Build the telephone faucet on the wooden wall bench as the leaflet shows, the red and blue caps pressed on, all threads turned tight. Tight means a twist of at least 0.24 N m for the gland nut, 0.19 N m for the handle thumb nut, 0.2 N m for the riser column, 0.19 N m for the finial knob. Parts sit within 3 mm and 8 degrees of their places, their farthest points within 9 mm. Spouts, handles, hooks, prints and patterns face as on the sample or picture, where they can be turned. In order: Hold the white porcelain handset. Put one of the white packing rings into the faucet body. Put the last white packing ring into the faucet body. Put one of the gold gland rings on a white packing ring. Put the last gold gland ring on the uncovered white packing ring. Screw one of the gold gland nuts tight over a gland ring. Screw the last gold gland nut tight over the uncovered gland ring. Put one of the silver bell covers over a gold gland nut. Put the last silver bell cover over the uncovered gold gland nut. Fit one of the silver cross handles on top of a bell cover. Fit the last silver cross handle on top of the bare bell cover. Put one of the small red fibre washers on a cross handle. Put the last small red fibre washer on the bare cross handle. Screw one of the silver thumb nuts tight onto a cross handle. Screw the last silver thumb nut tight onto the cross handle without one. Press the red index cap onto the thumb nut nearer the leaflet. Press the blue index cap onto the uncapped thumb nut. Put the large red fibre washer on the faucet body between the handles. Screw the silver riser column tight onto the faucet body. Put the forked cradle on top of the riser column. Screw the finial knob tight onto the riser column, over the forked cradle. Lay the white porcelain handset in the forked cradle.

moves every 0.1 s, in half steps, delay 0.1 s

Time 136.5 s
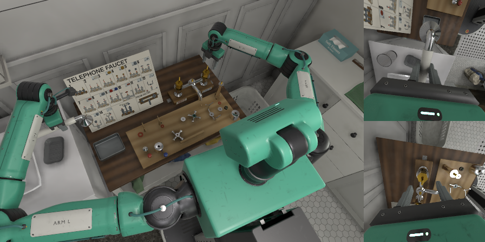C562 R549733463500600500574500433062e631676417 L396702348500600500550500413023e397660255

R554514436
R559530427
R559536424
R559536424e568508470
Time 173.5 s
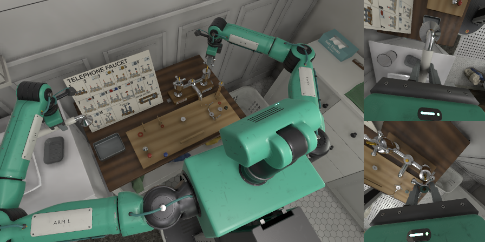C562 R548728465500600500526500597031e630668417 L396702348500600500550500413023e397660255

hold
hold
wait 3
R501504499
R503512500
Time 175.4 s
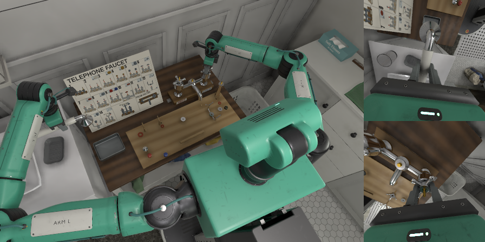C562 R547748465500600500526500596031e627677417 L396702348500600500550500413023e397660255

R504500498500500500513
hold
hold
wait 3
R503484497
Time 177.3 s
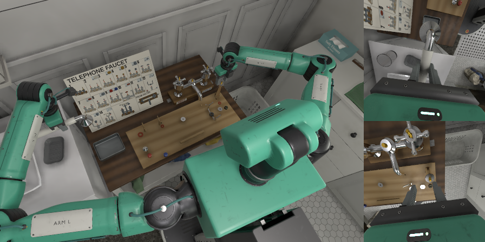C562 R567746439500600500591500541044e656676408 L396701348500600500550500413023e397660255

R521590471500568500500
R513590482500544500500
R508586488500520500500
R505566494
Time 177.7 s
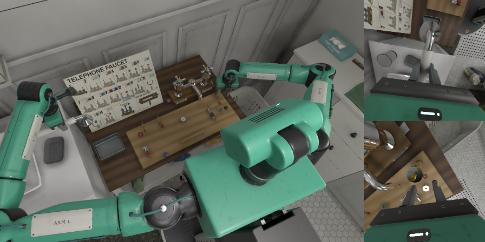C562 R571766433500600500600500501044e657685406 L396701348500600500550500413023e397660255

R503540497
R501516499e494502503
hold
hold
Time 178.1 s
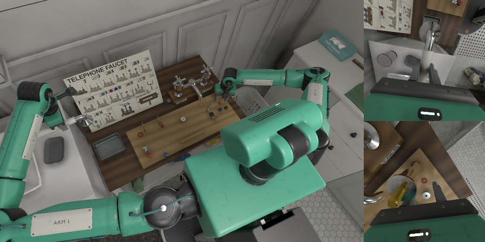C562 R571774433500600500600500499044e656687406 L396702348500600500550500413023e397660255

hold
hold
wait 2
R501500499500500500489
hold
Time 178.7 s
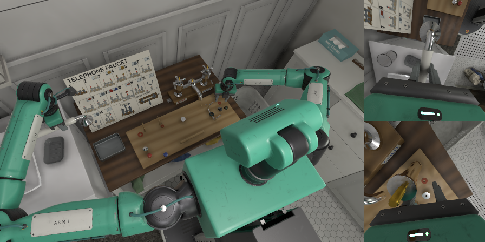C562 R571774433500600500600500500032e656687406 L396701348500600500550500413023e397660255

hold
hold
R503502500
R503510500
R501522501
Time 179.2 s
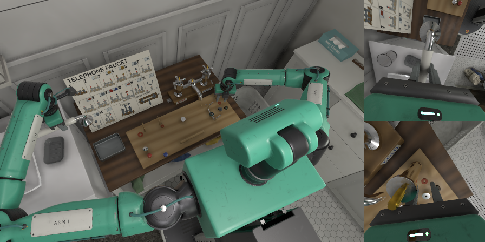C562 R571775433500600500600500500033e655687406 L396701348500600500550500413023e397660255

R501532501499500501500
R501532501
R501522499500500500500
R503510500
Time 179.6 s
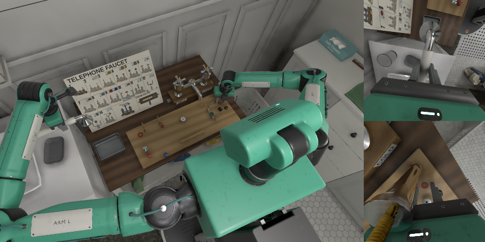C562 R571781433500600499600500500033e654690406 L396702348500600500550500413023e397660255

hold
hold
hold
R501500499500500500467
hold
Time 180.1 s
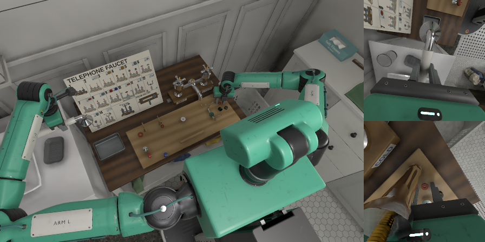C562 R571782433500600500600500499033e653691406 L396702348500600500550500413023e397660255

R501500499
hold
R504498498
R504488498
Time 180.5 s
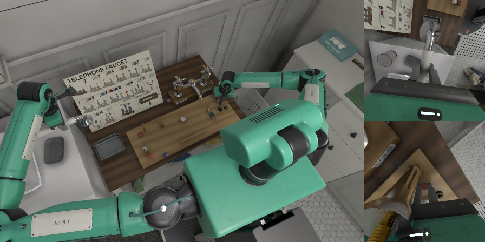C562 R571782433500600500600500499017e653691406 L396702348500600500550500413023e397660255

R501470499
R500442500
R500416503
R497400506e509456505
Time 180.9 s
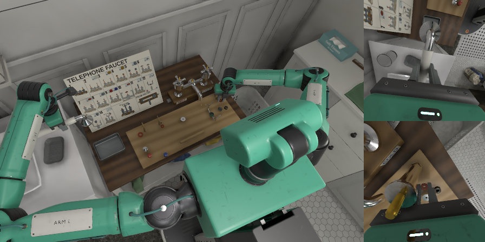C562 R571770434500600500600500499017e656686406 L396701348500600500550500413023e397660255

R493394510e505456507
R488394516e492456512
R483398525
R473406538
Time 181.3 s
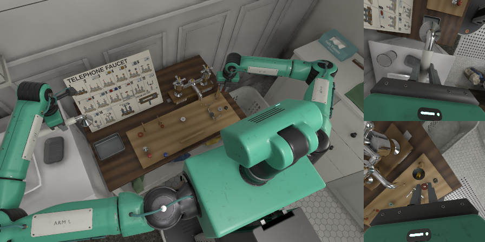C562 R568750437500600500600500499017e657678407 L396701348500600500550500413023e397660255

R464416551
R454434564
R446450573
R442466577
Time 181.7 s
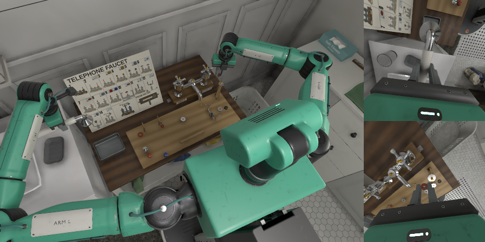C562 R559733450500600499600500499017e648672412 L396701348500600500550501413023e397660255

R446480576
R460490558
R476496535
R491498516
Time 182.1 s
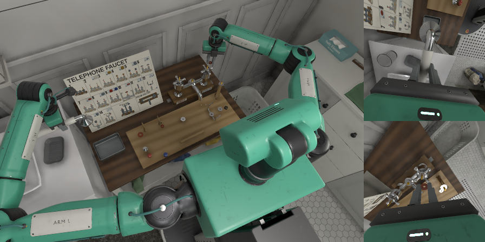C562 R548729464500600499600500499017e631670417 L396702348500600500550500413023e397660255

hold
hold
hold
hold
hold
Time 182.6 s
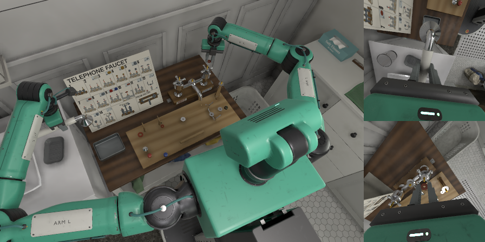C562 R547729465500600500600500499017e629670418 L396702348500600500550500413023e397660255

hold
R504504498
R503510500
R503518500
R501526499
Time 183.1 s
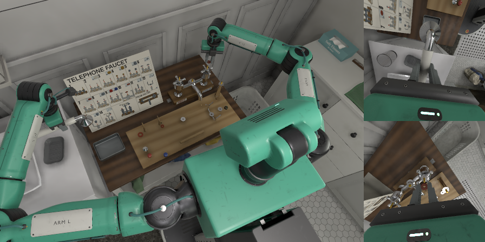C562 R547731466500600500600500499017e629671418 L396701348500600500550500413023e397660255

R501528499
R503526500
R504520498
R504512498
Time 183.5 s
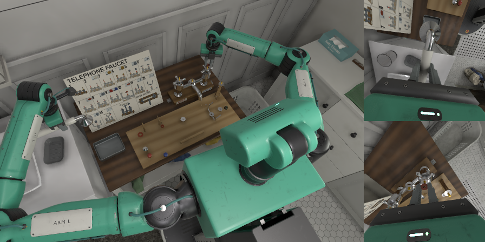C562 R547737466500600500600500499017e628674417 L396702348500600500550500413023e397660255

R504504498
hold
hold
R501504499
R501510499
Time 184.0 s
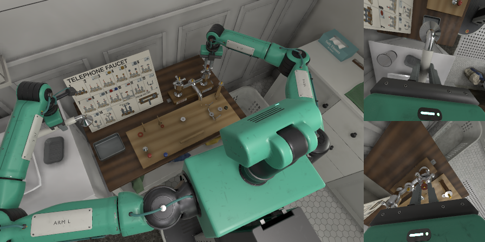C562 R547738466500600500600500499017e628674417 L396702348500600500550500413023e397660255

R504518498
R504522498
R504520498
R501512499
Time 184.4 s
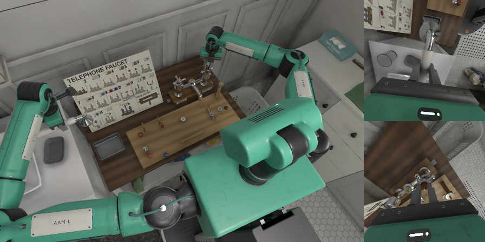C562 R547743466500600500600500499017e628677417 L396702348500600500550500413023e397660255

R501504499
hold
hold
R504500498500500500514
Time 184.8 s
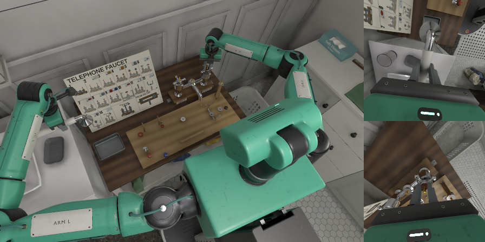C562 R547744466500600500600500499017e627677417 L396702348500600500550500413023e397660255

hold
hold
hold
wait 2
R503480500
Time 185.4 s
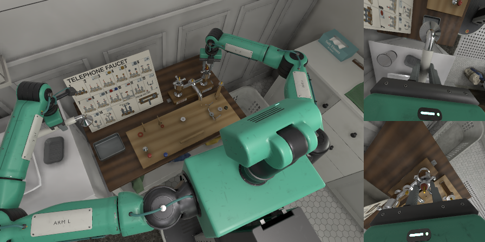C562 R547744466500600500600500499031e628677417 L396702348500600500550500413023e397660255

R501462499e499478501
R495446490
R489442479500496500500
R473466459500480500500
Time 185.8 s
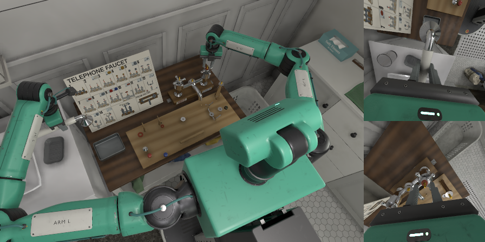C562 R546737465500600500600500499031e628673418 L396701348500600500550500413023e397660255

R456500438500464500500
R445524427499446501500
R442534422499434501500
R440540417501428501500
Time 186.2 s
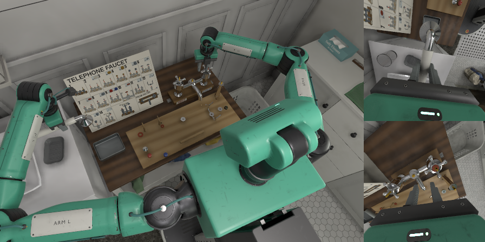C562 R537735453500600500597500526031e625673418 L396702348500600500550500413023e397660255

R440540417501426501500
R440538420499428501500
R439538419499428501500
R439540419500428500500
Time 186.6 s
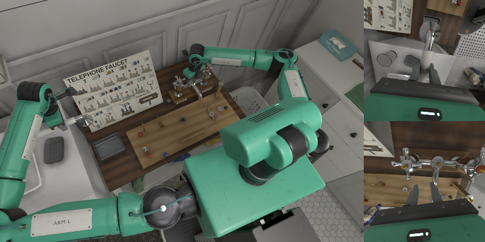C562 R521746433500600500563500578031e612679418 L396702348500600500550500413023e397660255

R440538417500428500500
R442538419500430503500e433518493
R440538420500428503500e430516490
R440538420499428501500
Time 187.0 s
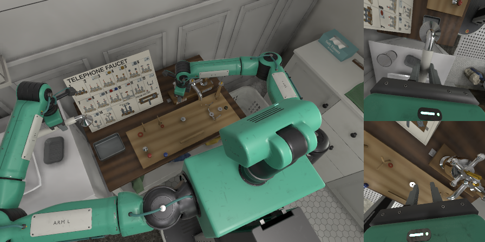C562 R509754417500600500519500598031e602682417 L396702348500600500550500413023e397660255

R440538420499432501500
R442538422501442501500
R446536426501456501500
R462532446500476500500
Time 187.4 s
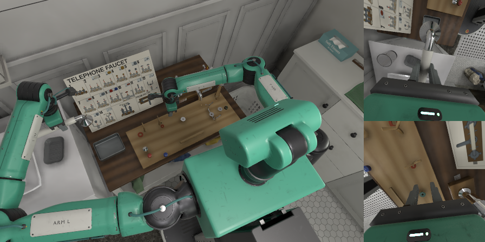C562 R495763400500600500468500595031e586686414 L396702348500600500550500413023e397660255

R480526471
R495514487
hold
hold
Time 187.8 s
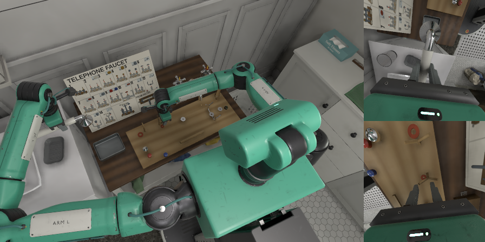C562 R489769392500600500458500591031e578690410 L396702348500600500550500413023e397660255

hold
hold
hold
hold
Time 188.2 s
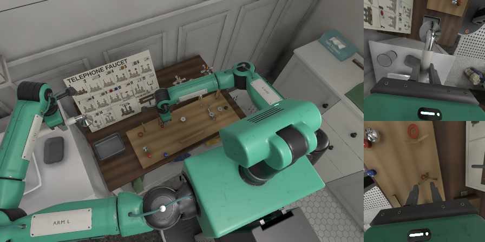C562 R489769392500600500458500591031e578690410 L396702348500600500550500413023e397660255

hold
R503498500499500501503
hold
hold
R503498497
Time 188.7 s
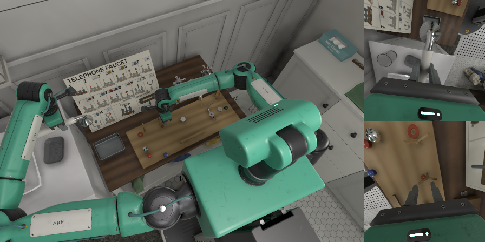C562 R489769392500600499458500591034e579690411 L396702348500600500550500413023e397660255

hold
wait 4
R503498500500500500495
hold
hold
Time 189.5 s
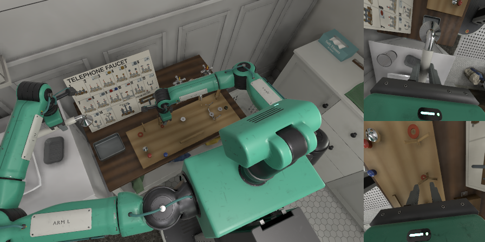C562 R489769392500600499458501591029e578690411 L396702348500600500550500413023e397660255

hold
R503498497
hold
R503502497
R503510497
R503522497
R503534497
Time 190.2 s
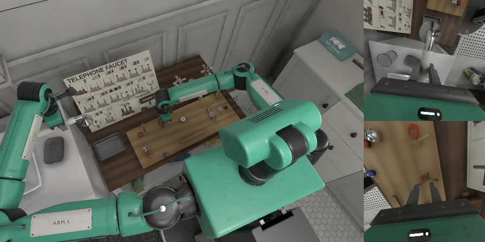C562 R489771392500600499458501591029e578691410 L396702348500600500550500413023e397660255

R501540499501500501500
R501540499
R503534497
R503522500
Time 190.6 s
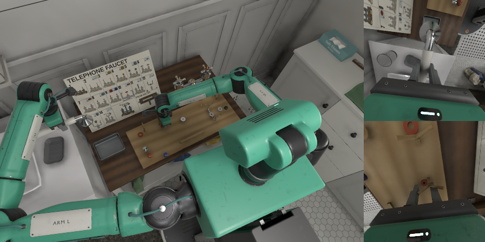C562 R489780391500600500458500591029e577696409 L396702348500600500550500413023e397660255

R503510500
hold
hold
hold
R503500500500500500471
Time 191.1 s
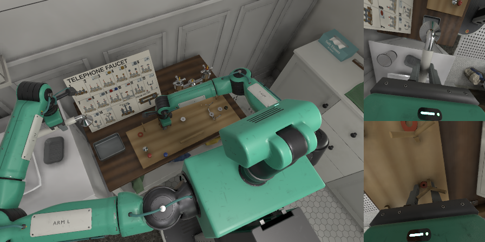C562 R489782392499600500458500591029e577697408 L396702348500600500550500413023e397660255

hold
R503498497
hold
R507498498
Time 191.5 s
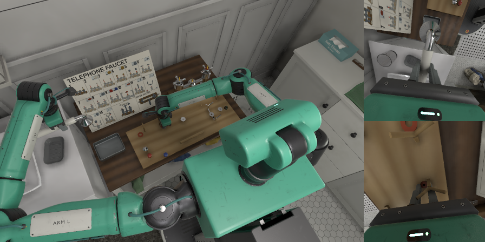C562 R489782391500600500458500591017e577697408 L396702348500600500550500413023e397660255

R511496500
R513484501
R507468501
R503458500
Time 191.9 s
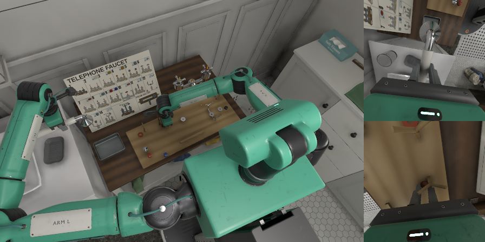C562 R490780392499600500458500591017e579697409 L396702348500600500550500413023e397660255

R503454500
R503452500
R504454498
R504462498
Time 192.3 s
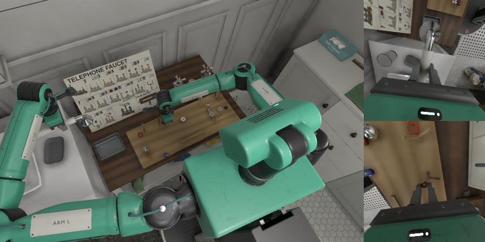C562 R490770392499600500459500591017e580692411 L396702348500600500550500413023e397660255

R503474500
R503478503
R504474504
R512464522
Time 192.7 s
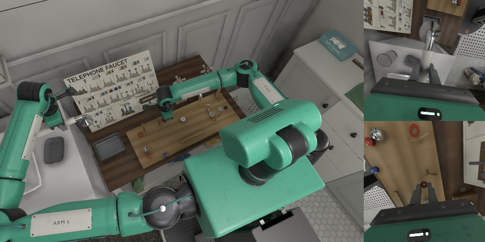C562 R491764392500600500459500591017e580688412 L396702348500600500550500413023e397660255

R522454550
R531448572
R537446583
R536442588
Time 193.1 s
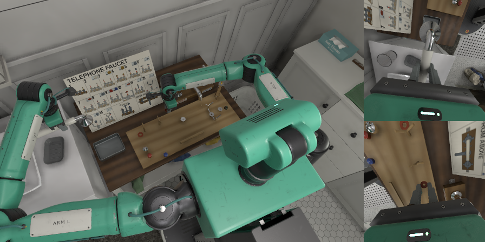C562 R496752407499600500459500591017e589681416 L396702348500600500550500413023e397660255

R536442588
R536442588
R536444588
R536444585
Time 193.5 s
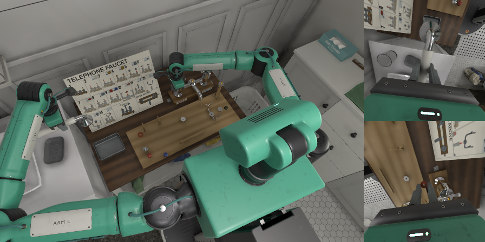C562 R503741425499600500459500591017e596675418 L396702348500600500550500413023e397660255

R536446585
R531452572
R523466549
R512480525
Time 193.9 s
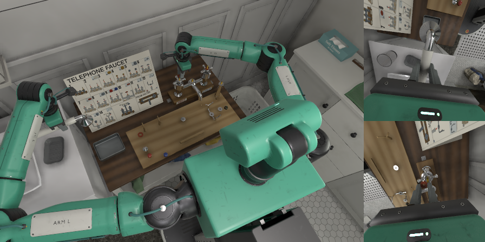C562 R510731442499600500459500591017e601669419 L396701348500600500550500413023e397660255

R507492510
hold
hold
hold
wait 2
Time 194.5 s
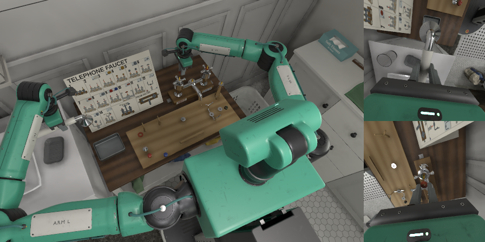C562 R511729444500600500459500591017e602668419 L396702348500600500550500413023e397660255

hold
R500502497
R500508497
R498518496
R498524496
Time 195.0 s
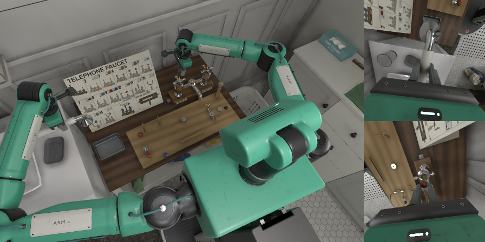C562 R510731444500600500459500591017e601669419 L396702348500600500550500413023e397660255

R500526497
R501526499
R503520497
R504512498
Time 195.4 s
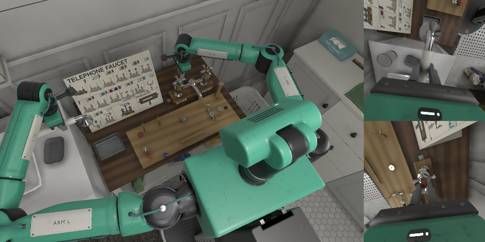C562 R509737444500600500459500591017e600672419 L396702348500600500550500413023e397660255

hold
hold
hold
hold
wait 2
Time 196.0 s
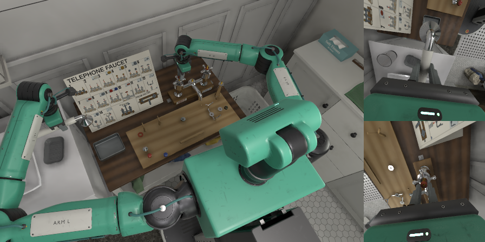C562 R510738444500600500459500591017e600673418 L396702348500600500550500413023e397660255

R503504497
R503510497
R504518498
R501522499
R501520499
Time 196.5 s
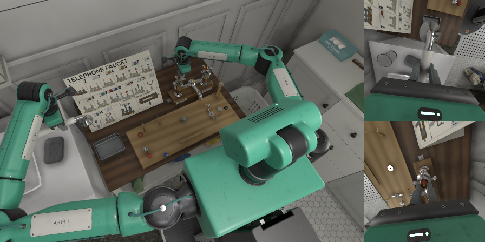C562 R510741444500600500459500591017e600675418 L396702348500600500550500413023e397660255

R504512498
R504504498
hold
hold
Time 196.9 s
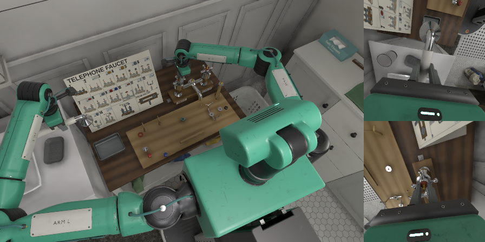C562 R510744444500600500459500591017e600676418 L396702348500600500550500413023e397660255

hold
R503498497500500500514
hold
hold
R503498500
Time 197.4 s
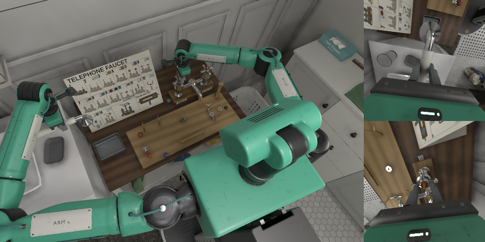C562 R510744443500600500459500591031e600676418 L396702348500600500550500413023e397660255

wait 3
R504480498500500500509
R504462496
R505440486500496500500
R507430471500492500500
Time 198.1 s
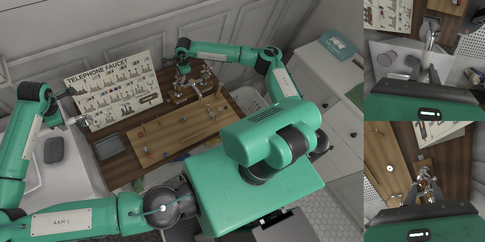C562 R510740443500600500459500591040e600674418 L396702348500600500550500413023e397660255

R512446443500480500500
R515478419500466500500e520484502
R516516412500458500500
R516546412500452500500
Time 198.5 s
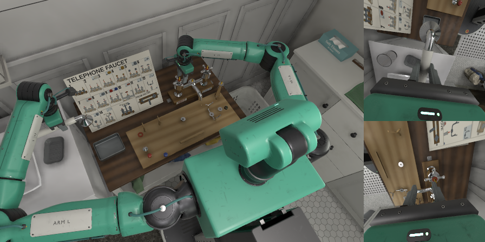C562 R511730432500600500445500584040e605668419 L396701348500600500550500413023e397660255

R515572422499452501500
R513582436499452501500
R512592440500452500500
R511594444500452500500
